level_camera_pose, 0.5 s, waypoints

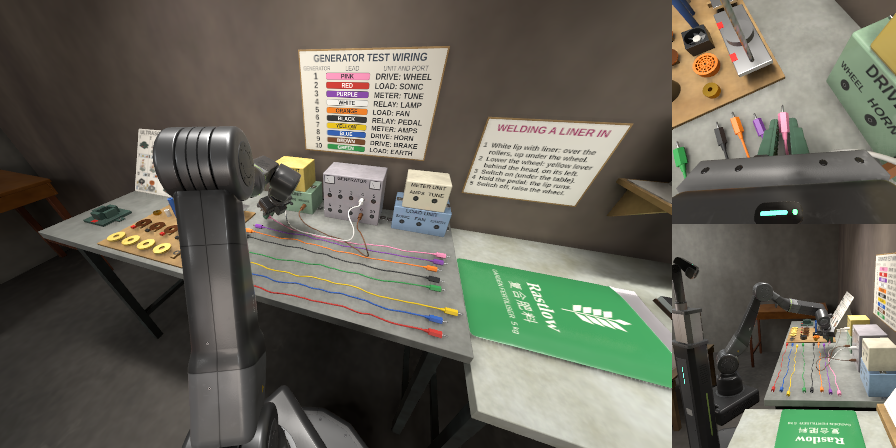R -259 456 727, -48 79 39, 63 0 78, 15. Base. Head -42 34. Camera 500, 0 57 82, 100 0 0
R435614432452579539563500578015 B500500500 E500500

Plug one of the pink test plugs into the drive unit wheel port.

R434605434473579555590500543000
